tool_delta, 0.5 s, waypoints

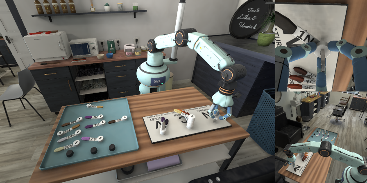R 415 506 534, 0 100 0, -28 0 -96, 24, tips 0 -18 146, 19 11 146, -17 11 146. Base. Camera 567, -2 53 85, 100 3 0

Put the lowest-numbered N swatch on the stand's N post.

R500499533500500500485t500521488i471485481m528483480 B500500500
